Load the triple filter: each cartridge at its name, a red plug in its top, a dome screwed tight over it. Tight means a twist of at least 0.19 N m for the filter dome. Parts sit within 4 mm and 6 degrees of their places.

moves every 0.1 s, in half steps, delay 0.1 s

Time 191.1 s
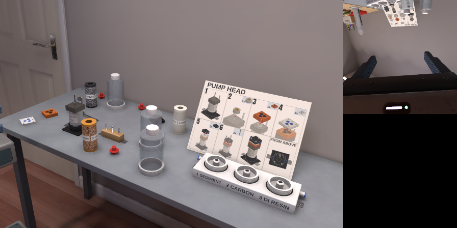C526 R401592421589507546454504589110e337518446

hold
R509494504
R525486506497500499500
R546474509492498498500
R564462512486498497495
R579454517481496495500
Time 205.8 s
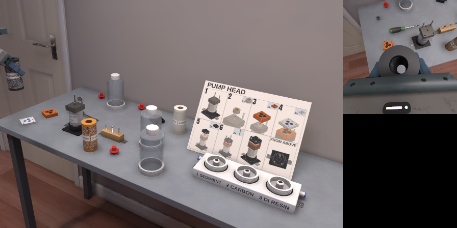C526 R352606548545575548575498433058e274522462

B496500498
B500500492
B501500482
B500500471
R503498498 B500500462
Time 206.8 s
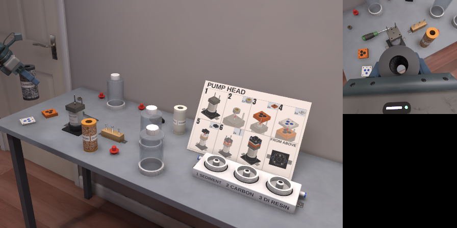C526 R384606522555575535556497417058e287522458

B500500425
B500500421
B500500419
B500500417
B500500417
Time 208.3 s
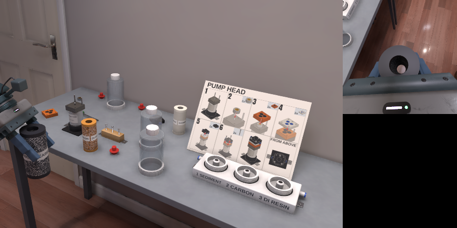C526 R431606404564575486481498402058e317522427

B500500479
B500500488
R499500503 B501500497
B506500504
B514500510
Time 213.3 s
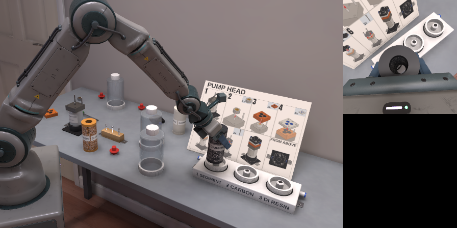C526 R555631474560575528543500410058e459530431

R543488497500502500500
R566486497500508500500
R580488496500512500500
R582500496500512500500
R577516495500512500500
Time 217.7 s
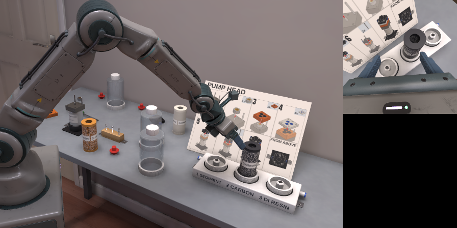C526 R557628474556575535553500415090e460530421

R394490537503460501500
R400488540503460501500
R406486542500462500503
R410484544500462500500
R411482546501460502500
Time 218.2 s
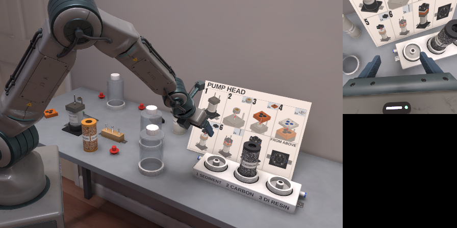C526 R530624484541575552579499439093e454526407

R414482544503460501500
R414486544503460501500
R411490543501462502500
R411494538501462502500
R407502532501462502500
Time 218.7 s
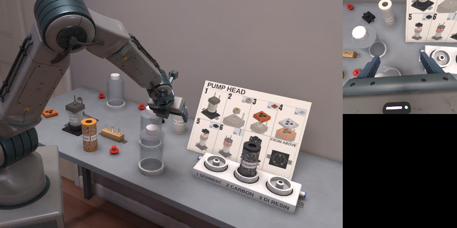C526 R506621497519575563596500471093e453528400

R405510525501462502500
R404516519502462499500
R400522517502460499500
R399526511501460502500
R398530509501462502500
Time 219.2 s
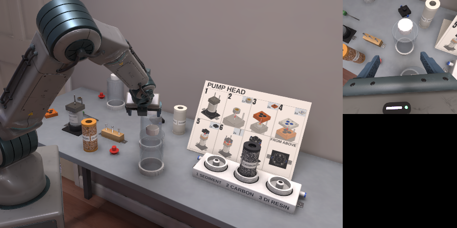C526 R480625503496575566600499507093e459533395

R394536507500464500500
R391538506500464500500
R396540503501466502500
R405540502501470502500
R419536503500476500500
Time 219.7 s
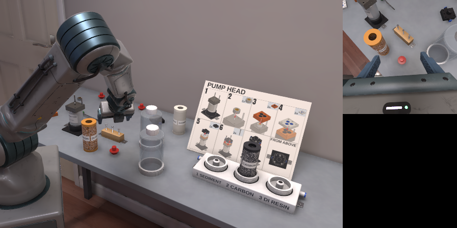C526 R452635505474574562592500539093e468538400

R435530505500482500500
R455524507498488501500
R471518506498494501500
R484510505500498500500
hold
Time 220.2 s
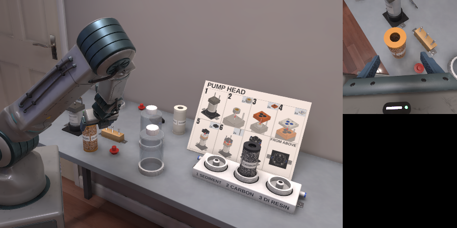C526 R438642507466575558586500550093e471540409

hold
hold
R490514514
R478530530
R471540541
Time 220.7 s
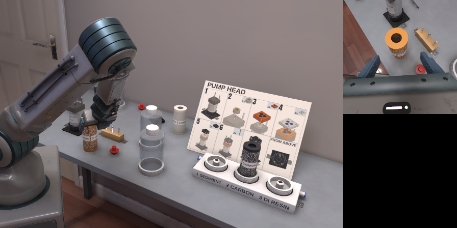C526 R437644509466574558586500550093e473541415

R469544545
R471540541
R475534536
R482524528
R487518520
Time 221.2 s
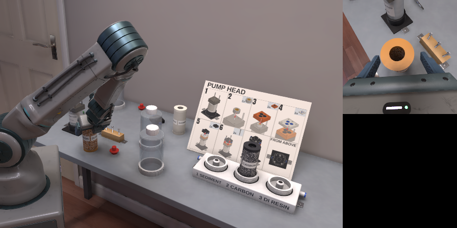C526 R429655520466574558586500550093e476546435

R493510511
R496504505
hold
R500500500
R500500500500500500460
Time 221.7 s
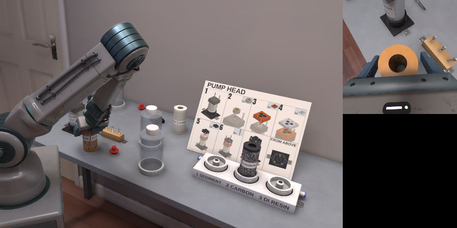C526 R428657523467574558586500550093e476547438

R500500500500500500460
R500500500500500500460
R500500500500500500490
hold
hold
R502482499500500500490
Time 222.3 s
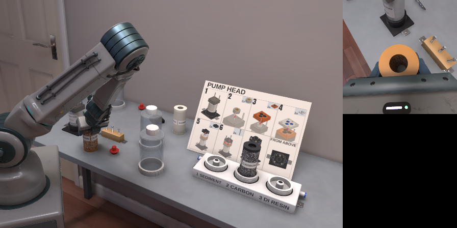C526 R428657523467574558586500550056e476547438

R504460500500500500490
R510436496500502500490
R520418495500506500500
R536408490500510500500
R550406486500512500500
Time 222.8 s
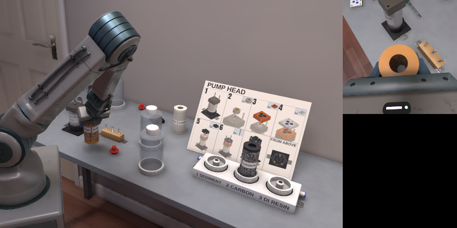C526 R431642522469575559588500548056e467536424

R563412480501514502500
R573420478501516502500e460474416
R583428475500516500500
R588436474502516499500
R593446471502518499500
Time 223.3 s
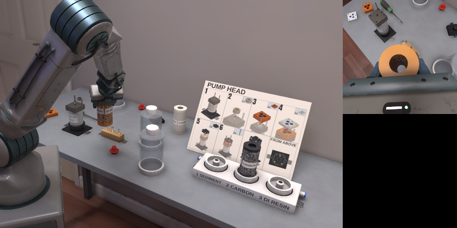C526 R450620515477575562594500535056e456529403

R599452470500520500500
R599458470500520500500
R600462469500522500500
R604466467500522500500
R606470465500522500500
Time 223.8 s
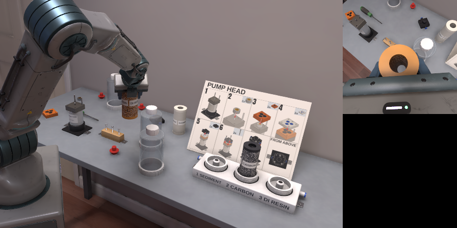C526 R477607506489574566599500516056e451528393

R606474465500522500500
R606476465500522500500
R607480464500524500500
R607484464500524500500
R606484463499524498500
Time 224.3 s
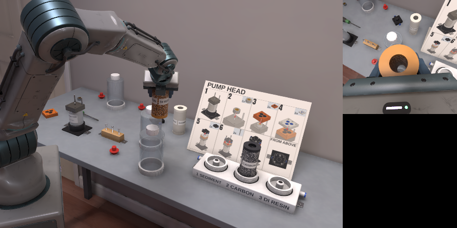C526 R505601496503574567600501495056e453530391

R606486463499524498500
R608490462500524500500
R607494460500524500500
R608498457500524500500
R605502457501524497500
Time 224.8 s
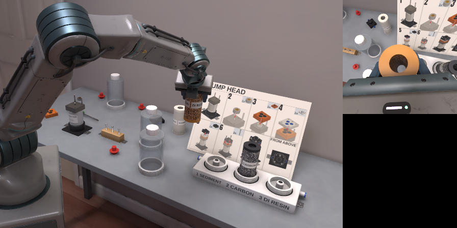C526 R534598484517575564596501474056e459534393

R605510457499522498500
R606514458500522500500
R605512461500522500500
R608508462499522498500
R607506464499522498500
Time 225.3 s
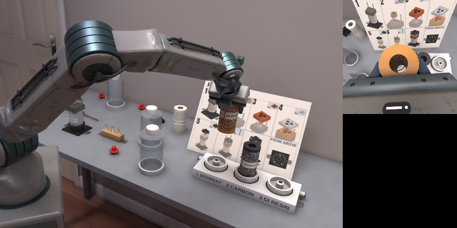C526 R563601472530575559589500454056e471543397

R608508466500522500500
R608516469502520499500
R604528471501520497500
R596546473499520498500
R584562476500518500500
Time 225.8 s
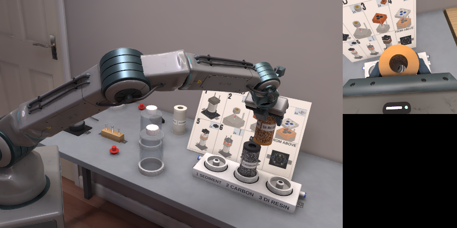C526 R592606463541574553579500438056e485560406

R567580482500516500500
R550590486499516498500
R530584491501514497500
R516572495502510499500
R507558496500506500500
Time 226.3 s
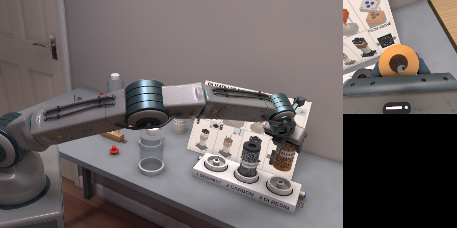C526 R606628459548574547570500428056e493575410

R502544499500504500500
R498526501
R497516499500502500500
hold
R500500500
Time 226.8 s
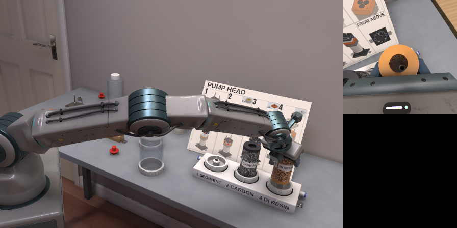C526 R606637458550574545567500426056e494577410

R500498500
hold
R500500500
R506502501
R509508504
R507512503
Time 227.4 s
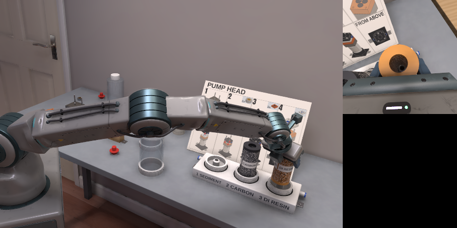C526 R607638458550574545567500426056e495580411

R503512501
R500516500
R498520501
R498522501
R500520500
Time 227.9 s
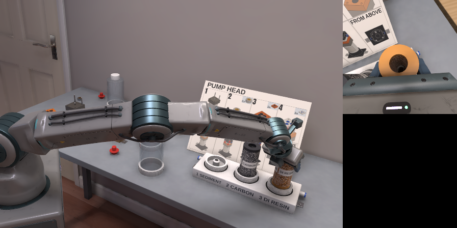C526 R608643459550574545567500426056e495582411

R500514500
R500508500
hold
hold
R500502500500500500528
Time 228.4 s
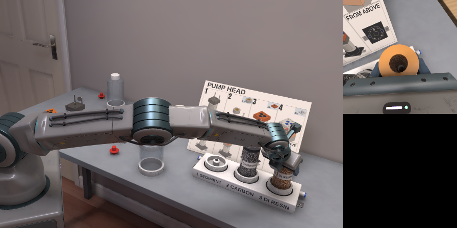C526 R608646459550574545567500426056e496584411

hold
hold
hold
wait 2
R492482495
R486460490
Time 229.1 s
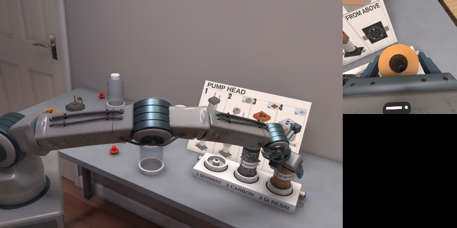C526 R608646459550574545567500426084e495582410

R479434485500502500500
R474418488498504501503
R469408503498506501500
R467406523500510500500
R466422552500512500503
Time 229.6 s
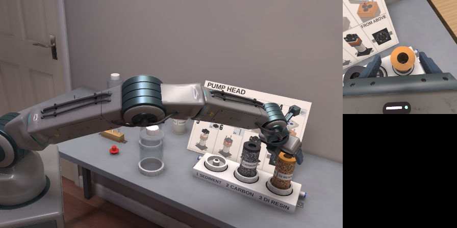C526 R601626458551574543564500423087e488563409

R465440576500512500505
R461454590500512500500
R457462590500514500500e468452562
R450466587498514501500
R444468584498514501500
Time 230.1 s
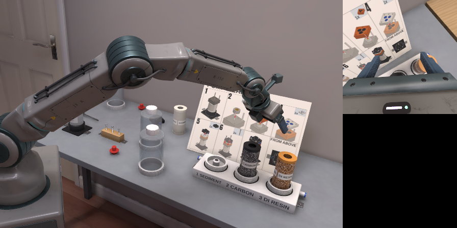C526 R591611479556574537555500416092e478548425

R438472583500514500500
R432480580500516500500
R428490577500516500500
R426496578500516500500
R426504574500516500500
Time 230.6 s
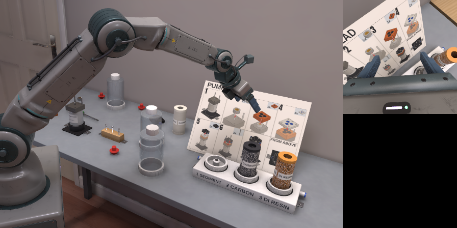C526 R573606502561574529542500409092e463537445

R425512572498518501500
R422520572498518501500
R421526570500516500500
R423532566500516500500
R425536565499516498500
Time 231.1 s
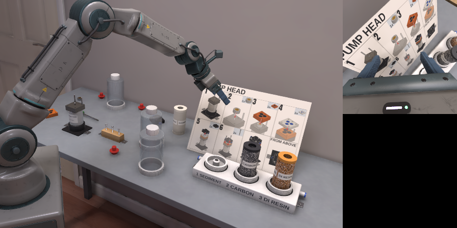C526 R553611522564574519528500404092e447535465

R423540566499516498500
R422542564500516500500
R425546561500514500500
R425548561500514500500
R426550562500514500500
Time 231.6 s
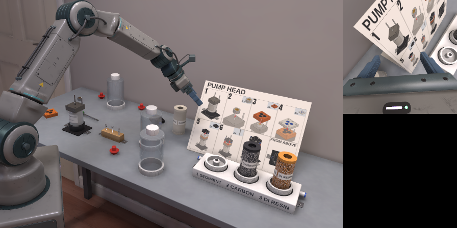C526 R532622539567574510514500401092e433542483

R427550561500512500500e463540551
R432550558500510500500
R436550553500510500500
R447546547500508500500
R460540539500506500500
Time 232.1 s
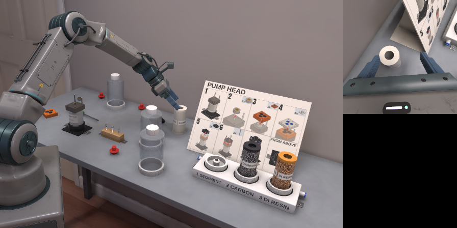C526 R514636556567574502503500400092e423553496

R476532526500504500500
R487524517
R494512509
hold
hold
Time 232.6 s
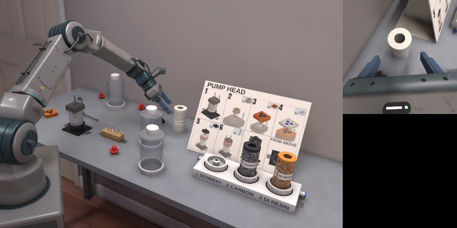C526 R509642561567574501501500400092e422558500

hold
hold
hold
R519514500
R537528499
R551538499
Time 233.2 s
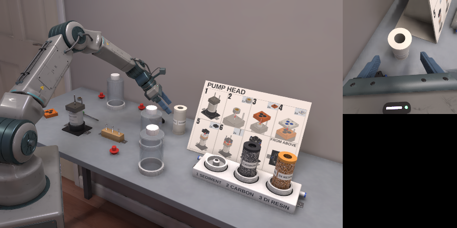C526 R512644561567574501501500400092e425561500

R554540500
R549538500500500500500
R542532500
R531522500
R522516501500500500500
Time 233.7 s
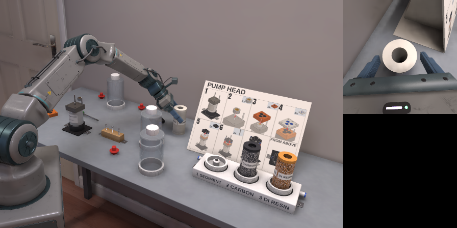C526 R524654561567574500500500400092e434570502

R514510501
R507506500
hold
R502500499
R502500499500500500460
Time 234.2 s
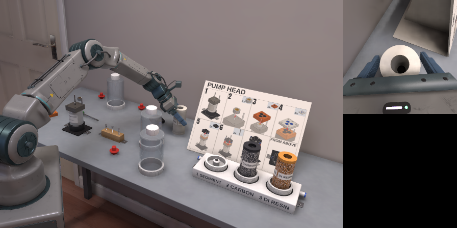C526 R527656561567574500500500400092e436572503

R500500500500500500460
R500500500500500500475
hold
hold
hold
R500476496500500500490
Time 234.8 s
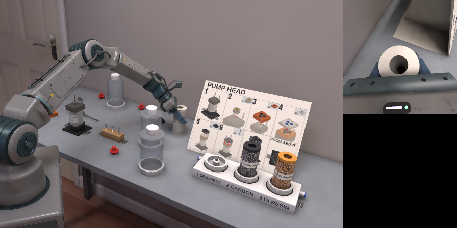C526 R527656561567574500501500400056e436572503

R498452489
R497430472500498500500
R496420455500494500500
R497414441500492500500
R498418428500490500500
